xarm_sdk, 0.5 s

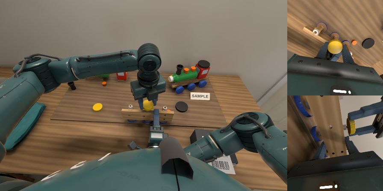R 403 16 61, 99 11 1, -1 0 100, 59. L 417 53 121, 1 -1 -100, 50 -87 1, 43. Base. Head 10 49. Camera 106 14 529, 65 12 -75, 18 -98 0
right.set_servo_cartesian([403.0, 16.2, 61.2, 89.6, -0.2, 96.6])
right.set_gripper_position(456)
left.set_servo_cartesian([417.1, 53.2, 120.6, 179.2, -0.5, 30.0])
left.set_gripper_position(335)
base.move(0.0, 0.0, 0.0)
head.move(10.2, 48.7)

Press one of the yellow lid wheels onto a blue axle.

right.set_servo_cartesian([403.0, 16.2, 61.4, 89.6, -0.3, 96.6])
right.set_gripper_position(382)
left.set_servo_cartesian([417.5, 53.4, 110.6, 179.2, -0.5, 30.1])
left.set_gripper_position(259)
base.move(-0.1, 0.3, 0.0)
head.move(10.1, 48.7)
